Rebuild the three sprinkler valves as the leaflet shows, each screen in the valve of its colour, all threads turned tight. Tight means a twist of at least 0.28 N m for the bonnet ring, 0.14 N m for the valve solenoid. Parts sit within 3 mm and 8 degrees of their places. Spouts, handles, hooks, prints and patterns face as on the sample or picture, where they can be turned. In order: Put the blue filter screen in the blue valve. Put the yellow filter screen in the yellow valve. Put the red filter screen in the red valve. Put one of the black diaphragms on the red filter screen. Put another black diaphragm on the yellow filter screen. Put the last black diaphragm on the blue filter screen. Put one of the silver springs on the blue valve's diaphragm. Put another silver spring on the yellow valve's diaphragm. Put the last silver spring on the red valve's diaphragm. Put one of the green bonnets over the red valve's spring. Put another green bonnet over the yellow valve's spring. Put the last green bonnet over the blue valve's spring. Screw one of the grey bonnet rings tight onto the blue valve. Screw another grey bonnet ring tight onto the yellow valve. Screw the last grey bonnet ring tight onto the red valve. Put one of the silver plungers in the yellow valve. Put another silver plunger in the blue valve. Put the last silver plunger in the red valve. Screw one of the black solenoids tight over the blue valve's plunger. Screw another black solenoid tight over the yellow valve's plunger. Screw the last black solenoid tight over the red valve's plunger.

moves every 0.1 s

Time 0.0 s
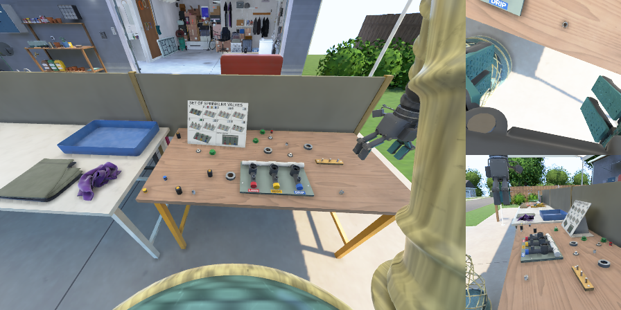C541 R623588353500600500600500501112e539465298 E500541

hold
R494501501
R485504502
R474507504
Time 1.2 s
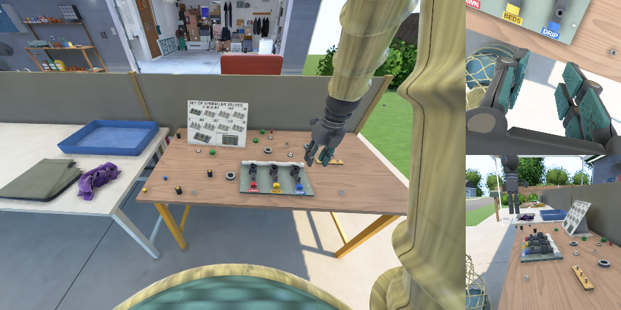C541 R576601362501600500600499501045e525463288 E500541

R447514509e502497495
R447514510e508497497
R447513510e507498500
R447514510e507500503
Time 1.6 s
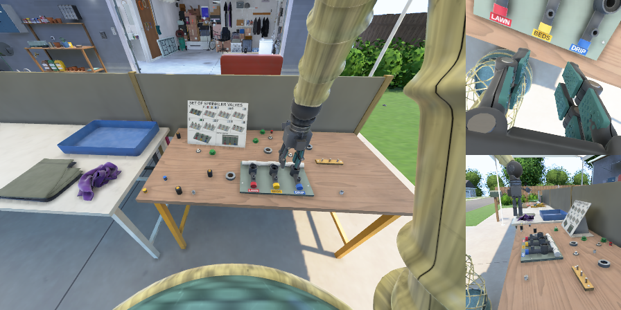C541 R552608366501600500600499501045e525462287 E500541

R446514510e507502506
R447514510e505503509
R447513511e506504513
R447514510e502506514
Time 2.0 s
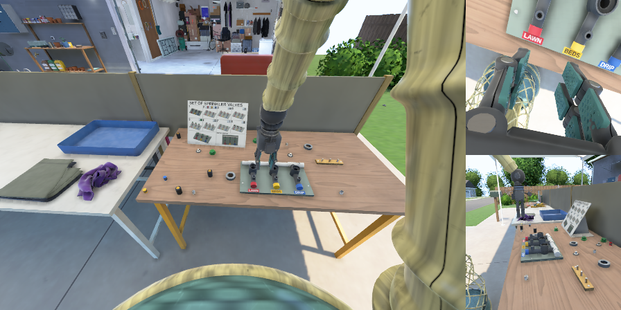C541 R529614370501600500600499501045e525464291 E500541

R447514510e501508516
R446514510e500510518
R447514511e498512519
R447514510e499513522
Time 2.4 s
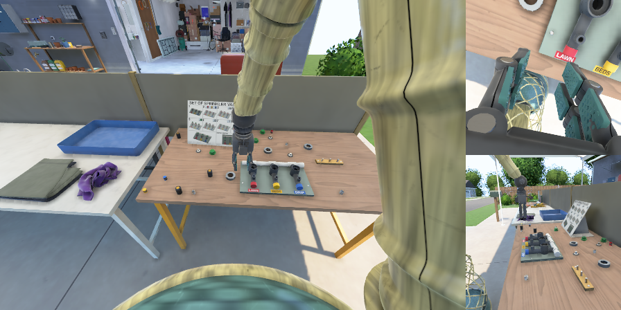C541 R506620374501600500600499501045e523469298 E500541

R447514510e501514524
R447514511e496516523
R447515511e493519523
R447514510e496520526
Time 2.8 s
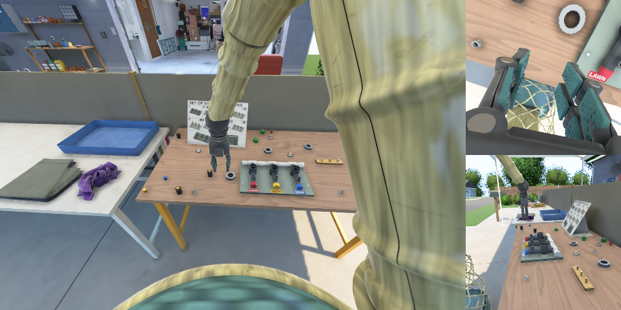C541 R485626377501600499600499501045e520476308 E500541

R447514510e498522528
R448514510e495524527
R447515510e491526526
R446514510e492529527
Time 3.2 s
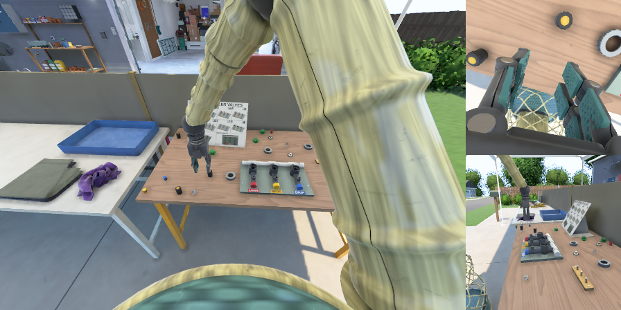C541 R459633382501600499600499501045e517487320 E500541

R447515510e494532529
R448515510e495536530
R448515510e495539530
R447515510e493543530
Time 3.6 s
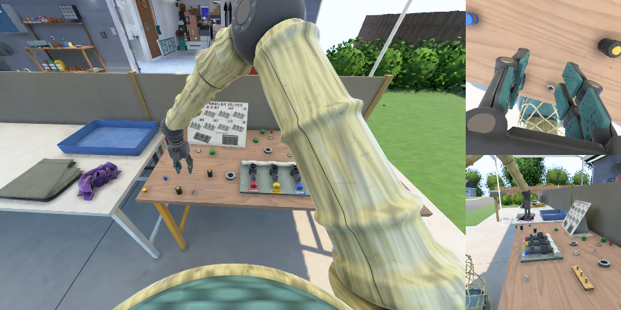C541 R436639386501600499600499501045e513502333 E500541

R447515510501499501500e491546528
R448515509e490550526
R450516509e489554525
R458516508e486547518
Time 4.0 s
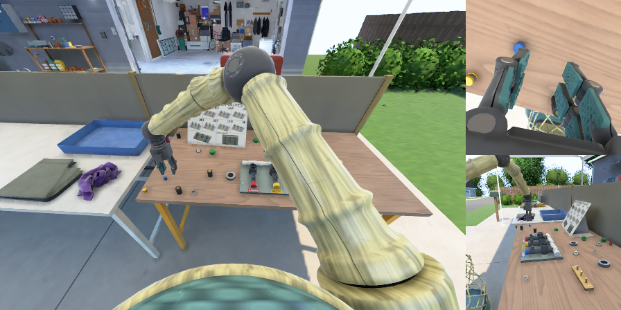C541 R414645390501600499600499501045e509525344 E500541

R468516506e488540512
R479513503e493529508
R491509502e496515504
R497505502e498505501
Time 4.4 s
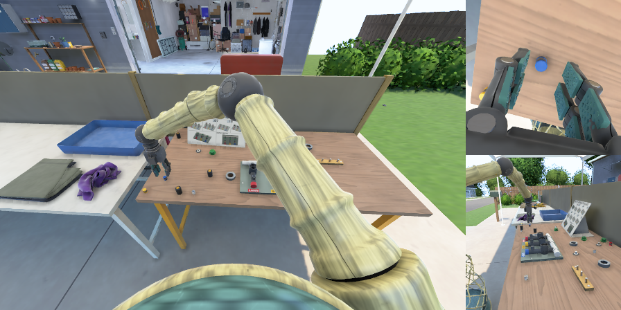C541 R406650391500600500600500501045e504537348 E500541

Re500501500
hold
hold
R500506499e503509505
R499512498e507518509
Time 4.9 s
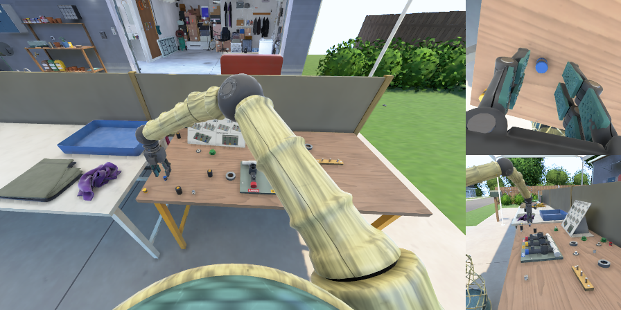C541 R406651391500600500600500502045e505539349 E500541

R499516499e503518507
R499515500500500500486
R499511499
R500508499
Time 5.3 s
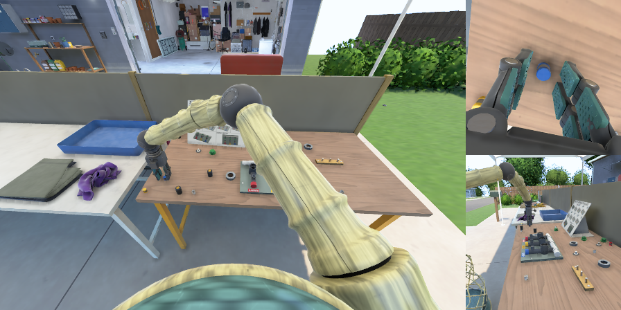C541 R406657391500600500600500502031e505545351 E500541

hold
hold
hold
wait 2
R500500500500500500481
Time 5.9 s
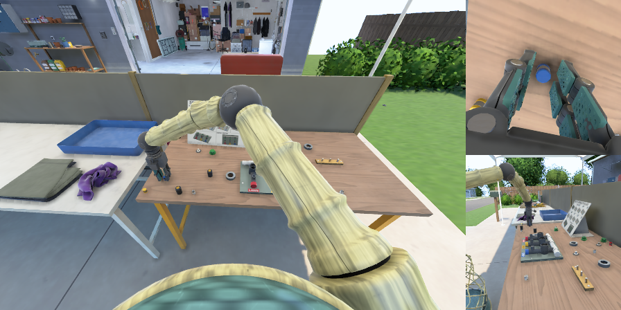C541 R406658391500600500600500502031e505545351 E500541

hold
hold
hold
R500499500
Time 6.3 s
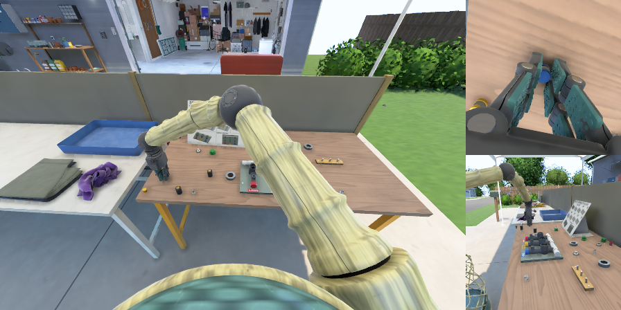C541 R406658391500600500600500502014e505545351 E500541

R501491500
R504482500500500500496
R517477501
R531478502e530477504
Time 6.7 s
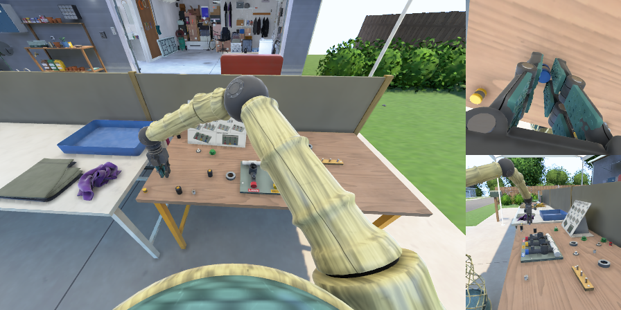C541 R409652391500600500600500502014e508539350 E500541

R543482503e540478507
R551487503e544478506
R554491503e545478504
R554494502e545482503
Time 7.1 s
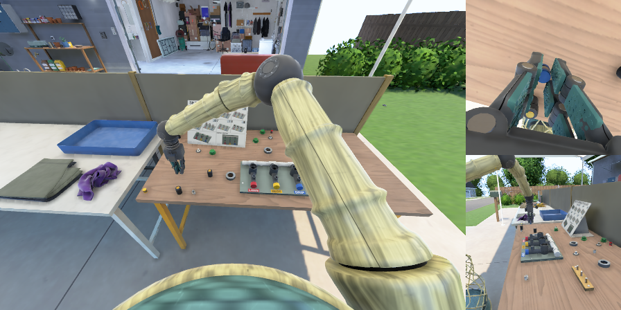C541 R432646392500600501600500502014e527529352 E500541

R554494503e544484502
R554495504e544485500
R554495504e544486498
R554495502e544488497
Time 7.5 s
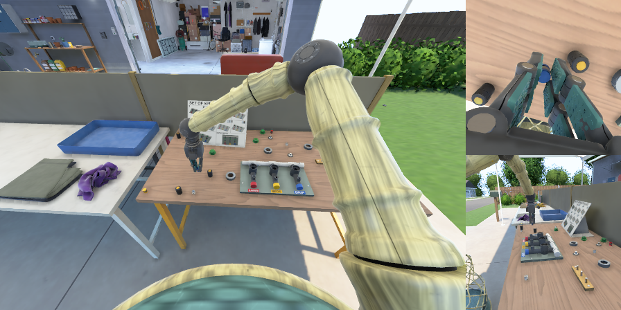C541 R456644394500600500600500502014e547522352 E500541

R554494503e544488495
R554494504e544489494
R554495503e544492493
R554495503e543492491
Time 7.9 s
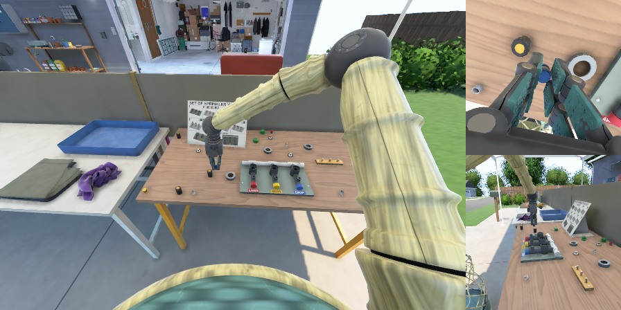C541 R480641395500600500600500502014e567517350 E500541

R554494503e543493489
R553494503e543494488
R553494503e543496487
R553495503e542497486
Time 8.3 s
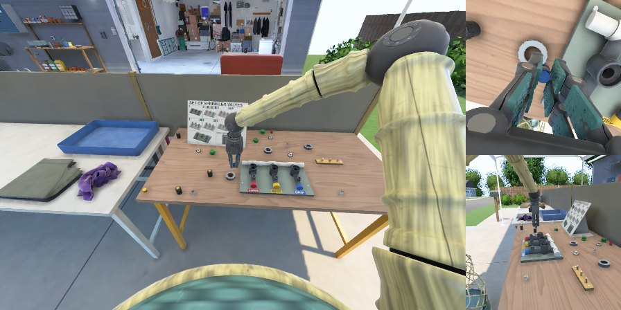C541 R504639397500600500600500502014e587515344 E500541

R554495503e541498485
R553494503e540498483
R553495503e540500482
R553495503e539501481
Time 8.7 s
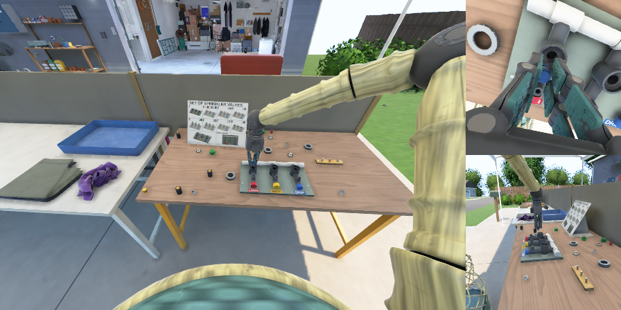C541 R527636399500600500600500502014e605514337 E500541

R554494504e538501480
R553494503e537503479
R553495503e536504478
R553495503e534505478
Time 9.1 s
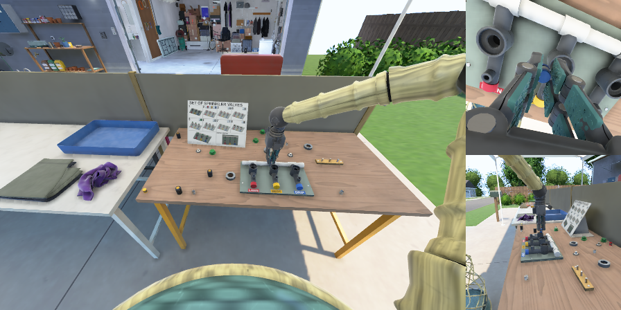C541 R551634400500600500600500502014e623515327 E500541

R553495503e533506478
R553495504e531507478
R552498504e528508479
R548503503e525510482
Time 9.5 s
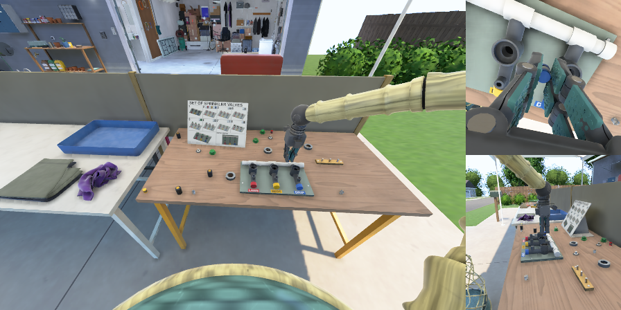C541 R571633401500600500600500502014e637519317 E500541

R537509502e518510489
R526512501e511509495
R513511501
R504508501
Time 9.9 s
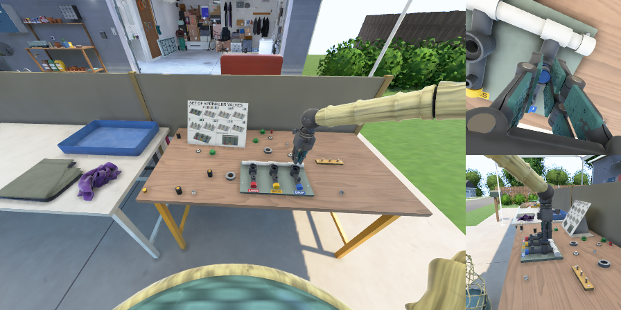C541 R584637402500600500600500502014e643523314 E500541

R501505500
hold
hold
R499499500
R499499500499500500500
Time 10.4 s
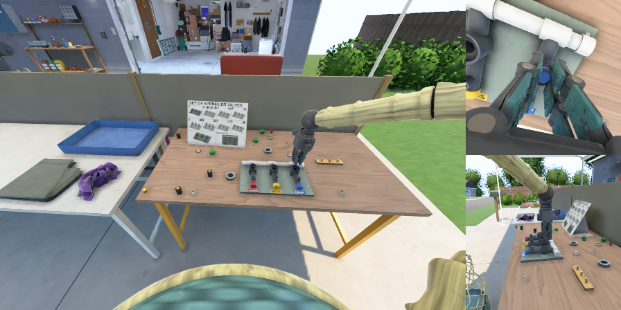C541 R584638402500600500600500502014e643523314 E500541

hold
R500501499
R500502497
R500503496
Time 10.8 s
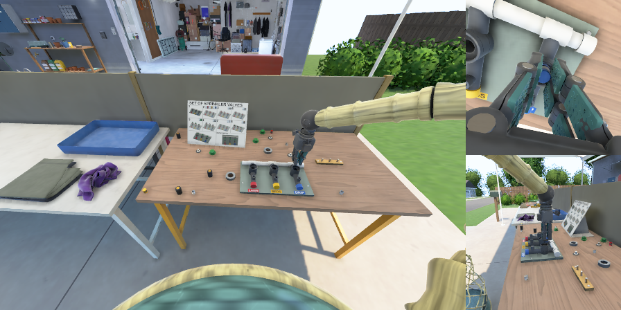C541 R584639402500600499600500502014e643523314 E500541

R500503496
R500504496
R500504495
R501503495
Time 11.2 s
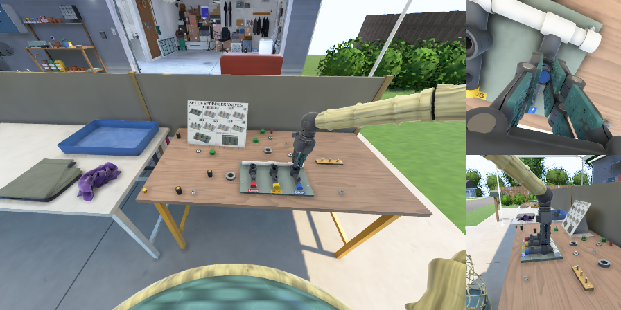C541 R584641400500600499600500501014e643523314 E500541

R501503496
R500504496
R500505497
R500505498
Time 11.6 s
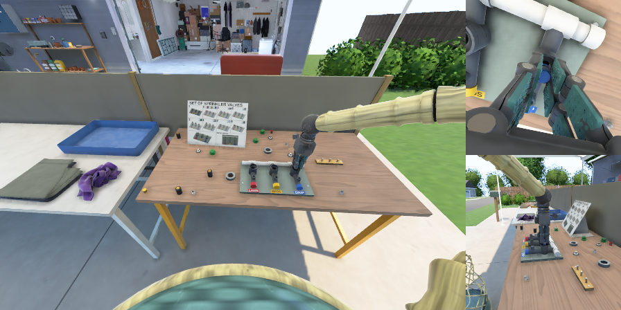C541 R584642398500600499600500502014e644524313 E500541

R500505498
R500505499e502505500
R500505500
R500505500
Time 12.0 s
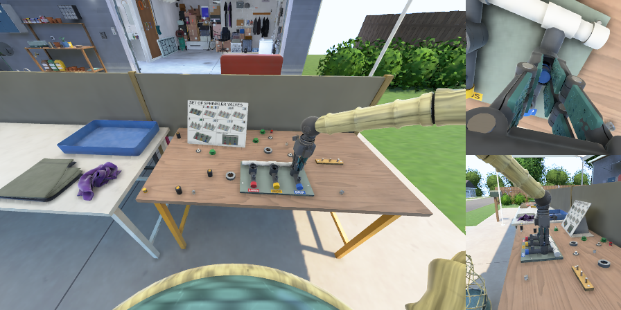C541 R585644398500600499600500502014e644525314 E500541

R500503500
hold
hold
R500500500
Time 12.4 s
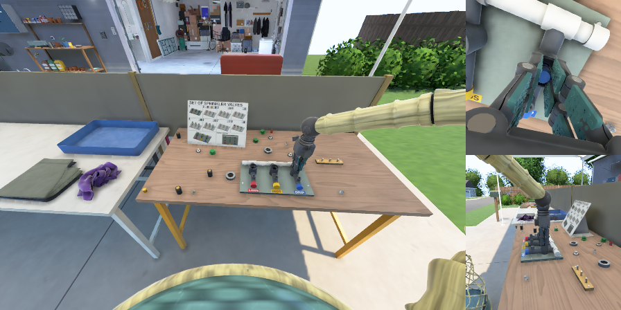C541 R585645398500600500600500502014e644525314 E500541

hold
hold
hold
R500500500500500500510
hold
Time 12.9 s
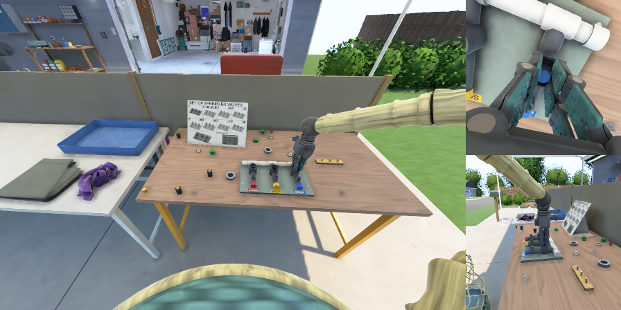C541 R585645398500600499600500502022e644525314 E500541

hold
hold
R499497499
R499492499
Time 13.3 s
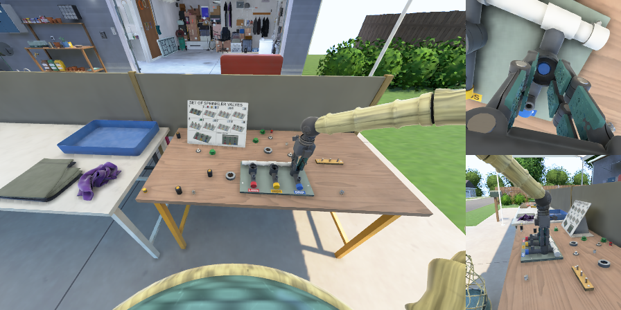C541 R585644398500600499600500502024e644525314 E500541

R500487499
R500482500
R500482500
R500486500e502497495
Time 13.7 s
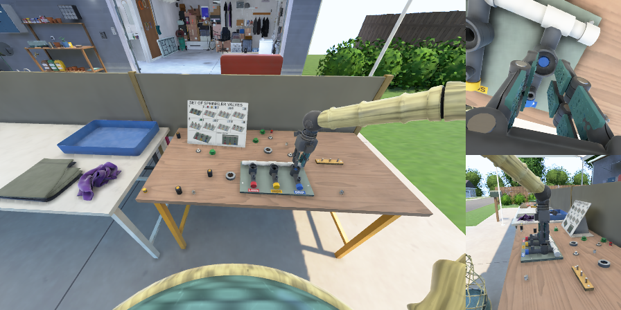C541 R585637398500600500600500502024e644522311 E500541

R499493500
hold
hold
R500499500
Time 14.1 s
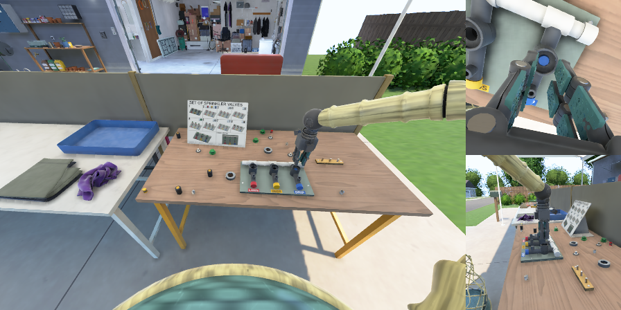C541 R585636398500600499600500502024e645521310 E500541

hold
hold
hold
B503500507
B508500522
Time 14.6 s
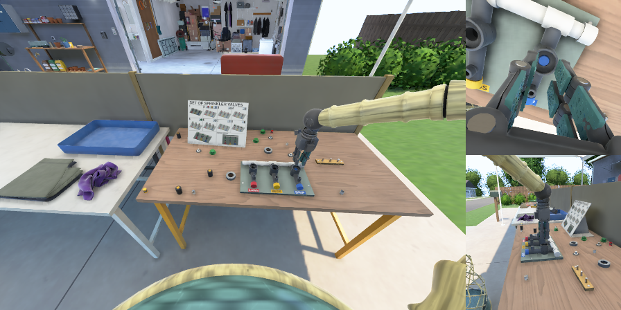C541 R585635398500600500600500502024e645521311 E500541

R498501502 B512500534
B512500536
R498500500 B508500524
hold
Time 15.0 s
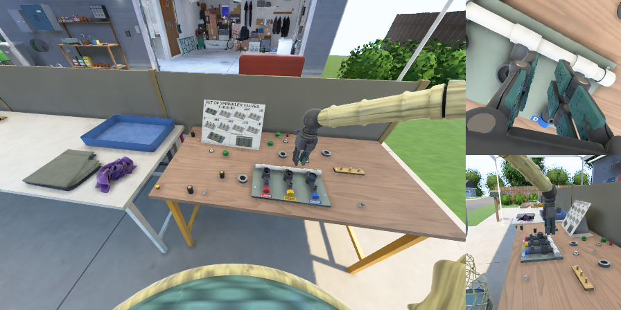C541 R584636398500600499600500502024e645521310 E500541

R502498497
hold
hold
hold
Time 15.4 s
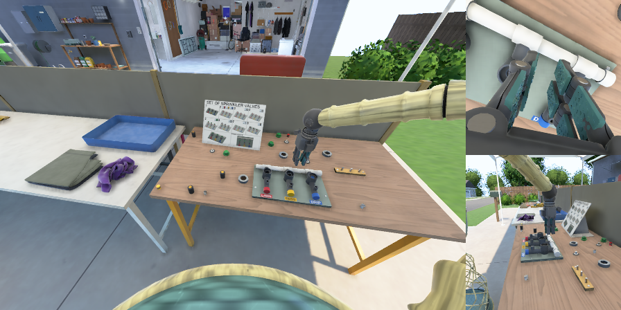C541 R585636398500600499600500502024e645521310 E500541

hold
hold
R500500500
hold
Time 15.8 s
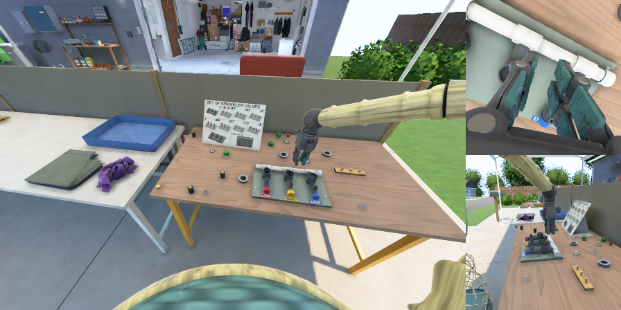C541 R585636398500600499600500502024e645521310 E500541

hold
R490500499500500500520
R480501498501500500500
R469502496e486495512
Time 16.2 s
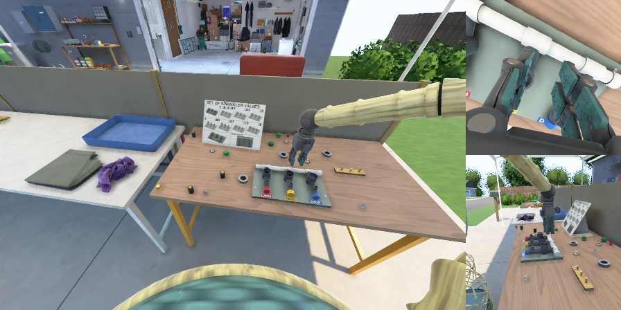C541 R579636397500600500600500501044e643520312 E500541

R460503495e480494517
R454504495e474492521
R449503494e470492522
R447503493e468492522
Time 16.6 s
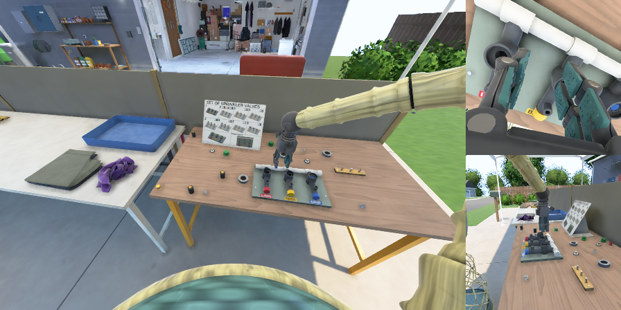C541 R558637395501600500600499502044e632516321 E500541

R447504493e467493523
R447504494e466495523
R447504494e464495521
R447503494e463496520
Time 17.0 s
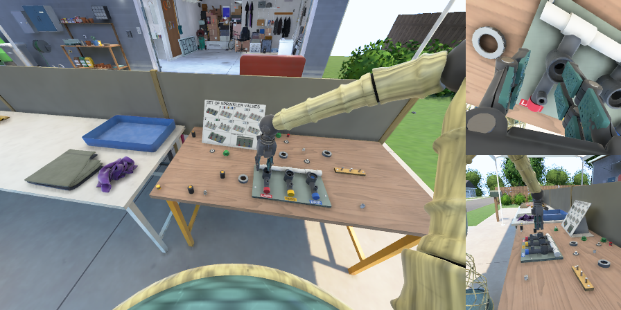C541 R535639392501600500600499502044e616514331 E500541

R448503494e462497520
R448503494e461498519
R448504494e460499518
R447504494e459500517
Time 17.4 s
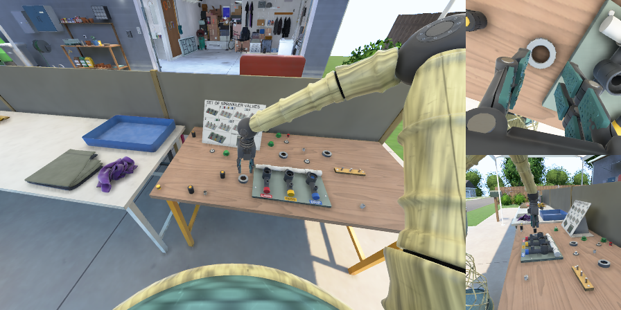C541 R512641389501600500600499502044e598513339 E500541

R447504494e458501515
R447504494e458502514
R448504494e458503513
R448503494e458504511
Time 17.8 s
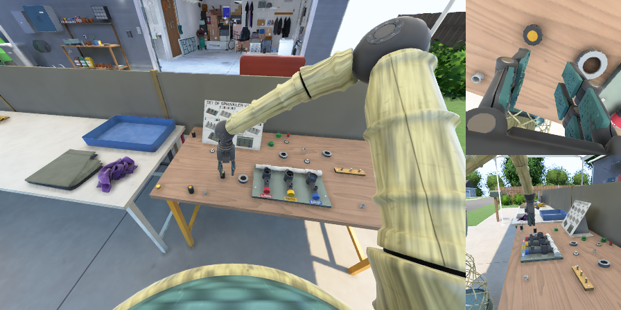C541 R488643387501600500600499502044e579513346 E500541

R448504494e458505510
R447504494e457506509
R447504494e457507507
R447504494e457509506
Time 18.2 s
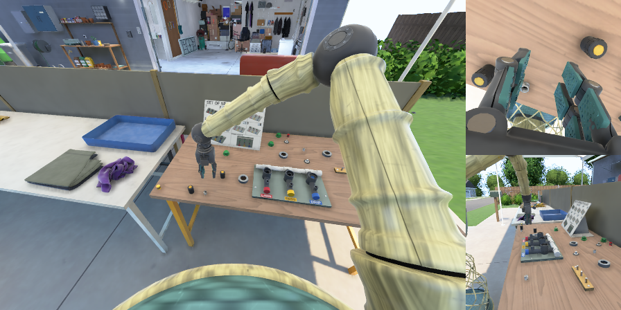C541 R465644384501600500600499502044e559516349 E500541

R448504494e457510505
R448504494e457510503
R447504494e457512502
R447503494e457513501
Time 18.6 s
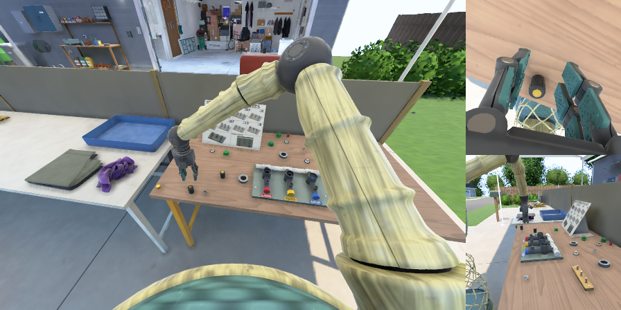C541 R442646381501600500600499502044e540521351 E500541

R447504494e457513499
R448504494e457514497
R448504494e458516496
R449505494e459518495
